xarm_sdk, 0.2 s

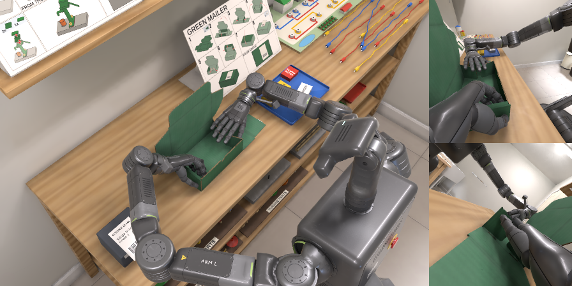R 546 -127 810, -4 59 -81, -24 78 58, 29, tips 56 104 74, 26 142 97, 4 154 102, -17 145 97, -40 122 85. L 483 100 863, -57 -13 -81, -12 99 -7, 26, tips 15 -36 124, 21 -71 125, 4 -82 125, -12 -80 122, -28 -79 109. Base. Camera -11 593 2018, 39 -45 -81, -74 -67 2
right.set_servo_cartesian([545.8, -126.6, 809.5, 144.3, 6.1, -167.4])
right.set_gripper_position(260)
right.move_thumb(55.7, 103.5, 74.5)
right.move_index(26.3, 142.3, 97.5)
right.move_middle(4.3, 153.6, 102.0)
right.move_ring(-17.4, 144.8, 97.2)
right.move_little(-40.1, 122.4, 85.2)
left.set_servo_cartesian([482.6, 100.3, 863.2, -174.8, -35.4, -176.3])
left.set_gripper_position(226)
left.move_thumb(15.4, -35.7, 124.1)
left.move_index(20.6, -70.6, 125.3)
left.move_middle(3.8, -81.8, 125.0)
left.move_ring(-12.4, -79.6, 121.7)
left.move_little(-27.7, -79.4, 108.9)
base.move(0.0, 0.0, 0.0)

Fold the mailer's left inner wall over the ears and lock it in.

right.set_servo_cartesian([544.6, -127.4, 800.4, 145.5, 5.1, -167.2])
right.set_gripper_position(249)
right.move_index(29.3, 138.6, 102.2)
right.move_middle(4.2, 153.8, 101.7)
right.move_ring(-17.1, 145.3, 97.1)
right.move_little(-40.1, 117.4, 90.2)
left.set_servo_cartesian([478.0, 102.0, 854.4, -178.6, -37.4, -177.1])
left.set_gripper_position(0)
left.move_thumb(19.4, -66.7, 108.1)
left.move_index(20.6, -51.6, 119.3)
left.move_middle(3.8, -71.8, 123.0)
left.move_ring(-12.4, -74.6, 120.7)
left.move_little(-27.7, -76.4, 108.9)
